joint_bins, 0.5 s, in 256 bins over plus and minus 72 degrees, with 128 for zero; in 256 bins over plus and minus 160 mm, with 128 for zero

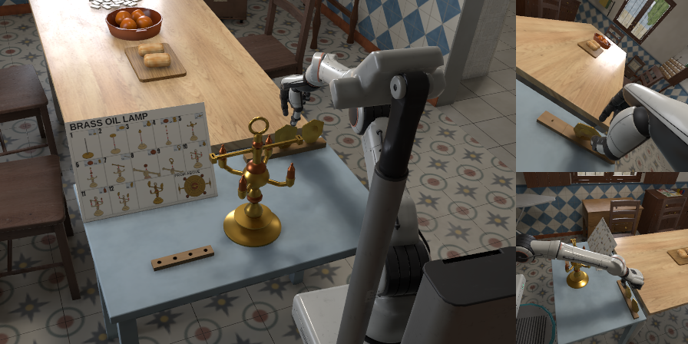R joints 6 47 63 5 38 -32, 883 -32 912, 4 1 -100, 99 11 4, 20, tips 21 37 176, 22 97 178, 9 61 105, -14 57 94, -30 56 84. Torso joints 462. Camera -686 578 1975, 75 -24 -62, -27 -96 5

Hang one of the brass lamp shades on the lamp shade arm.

128 131 127 130 127 127 38 128 128 128 128 128 128 128 128 128 128 128 128 128 128 128 128
